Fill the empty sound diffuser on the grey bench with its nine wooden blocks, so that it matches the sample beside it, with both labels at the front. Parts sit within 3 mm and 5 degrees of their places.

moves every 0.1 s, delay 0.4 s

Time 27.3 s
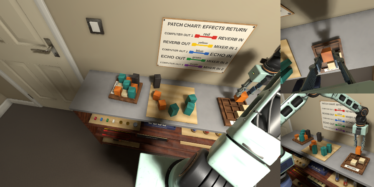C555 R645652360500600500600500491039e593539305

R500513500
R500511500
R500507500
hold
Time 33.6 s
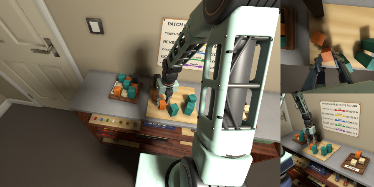C555 R534666353499600500598501518039e541521309

R531465499499502500500
R543477498499504500500
R550488499499505500500
R551496498500504500500
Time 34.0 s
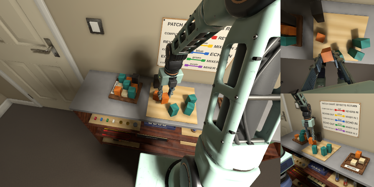C555 R535648353500600501598500518039e543512296

R552501498500504499500
R551503498500504499500
R551504498500504499500
R553504497500505499500
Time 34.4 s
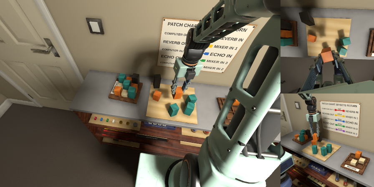C554 R552636353499600500599501513039e548508288

R551504497500505500500
R552504498500504500500
R551504498500504499500
R551504497500504499500
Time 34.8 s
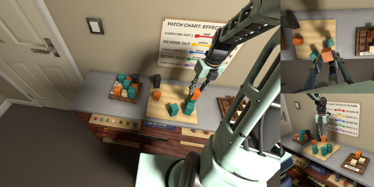C555 R575637352499600500600501507039e555510289

R551505497501504499500
R552506498501504499500
R551508498500504499500
R548510497500504499500
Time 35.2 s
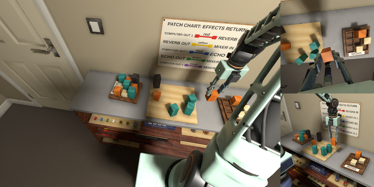C555 R598639351499600499600501500039e565514293

R537513498501503499500
R524514498
R511509500500501499500
R503502500
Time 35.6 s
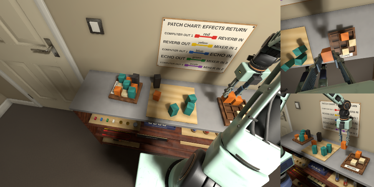C555 R621642350499600499600501494039e576521297

hold
hold
R500511500
R500522500
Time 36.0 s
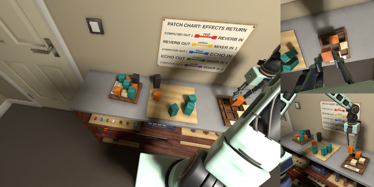C555 R632647350499600500600501491039e583526299

R500529500
R499530499
R499523499
R500514500
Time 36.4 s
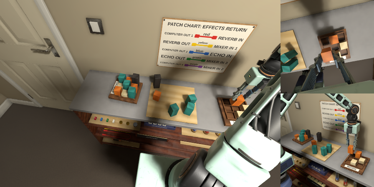C554 R633647350500600500600500490039e583527300

R500511500
R500510500
R500506500
hold
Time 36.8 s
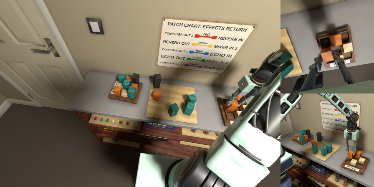C555 R632661349500600500600500490039e587533303

hold
R500501501500500500519
hold
hold
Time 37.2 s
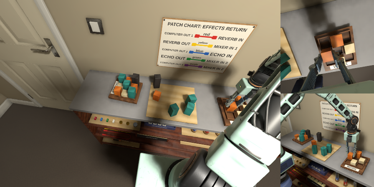C555 R633664349500600500600500490039e588534304

hold
hold
hold
hold
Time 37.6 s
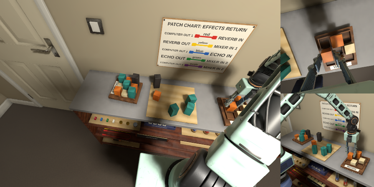C555 R633665350500600500600500490050e588535304

hold
R500486500
R498471500
R492459501
R483455503
R468463507500503501500
